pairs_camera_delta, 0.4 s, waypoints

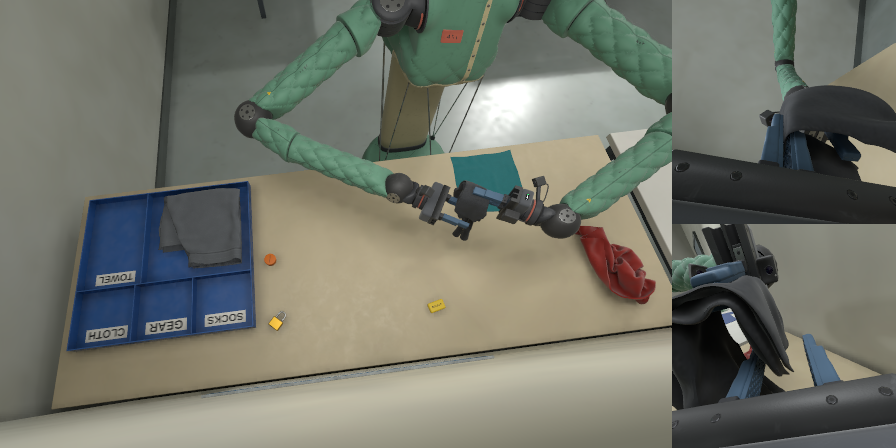R 368 -21 992, 91 40 -15, -42 84 -33, 43. L 376 -82 938, -90 -36 24, 9 40 91, 4. Base. Camera 1237, -2 -37 -93

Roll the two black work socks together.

R: position x=+0 y=+0 z=+0 | L: position x=+0 y=+2 z=+3 grip=-1 | base forward=+0 left=+0 turn_left=+0.0
